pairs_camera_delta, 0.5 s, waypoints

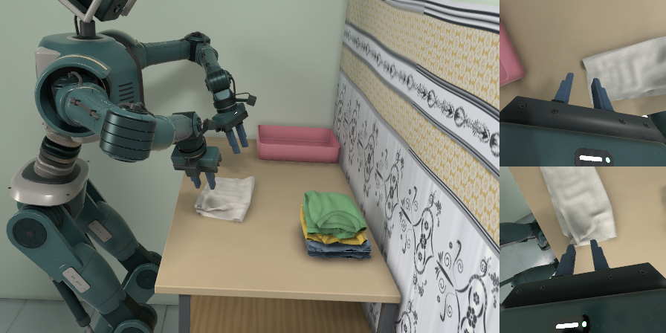R -115 43 1364, 16 65 74, 96 7 -26, 29. L -29 -61 1609, 30 89 34, -53 46 -71, 35. Base. Camera 646, 6 -93 -37

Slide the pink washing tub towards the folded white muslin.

R: position x=+9 y=-13 z=-10 rotation rx=-3.7 ry=+5.8 rz=+9.3 | L: position x=+76 y=-21 z=+7 rotation rx=-1.8 ry=-9.5 rz=-0.6 grip=+3 | base forward=+0 left=+0 turn_left=+0.0
